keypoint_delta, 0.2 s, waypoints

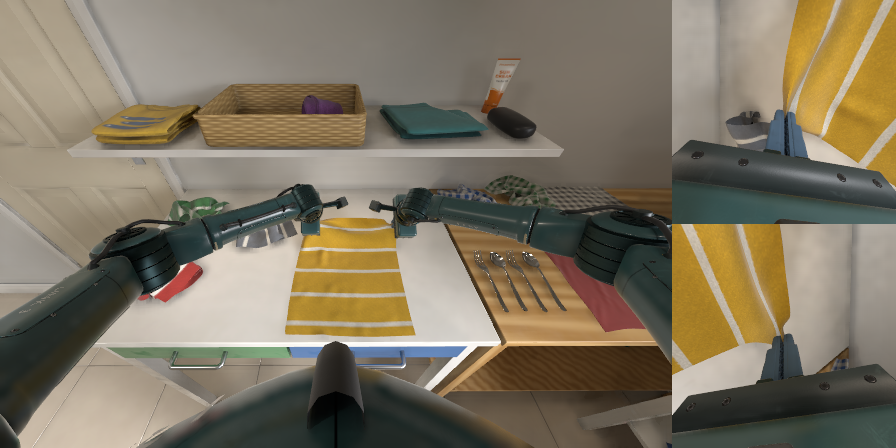R 182 497 534, 0 81 58, -1 -58 81, 2. L -67 491 537, 0 82 58, 2 58 -81, 3. Base. Head 0 43. Camera 1404, 0 68 73, 100 0 0

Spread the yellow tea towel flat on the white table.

R500496461500500498500505492 L501498459498497503498503496 B500500500 E501499
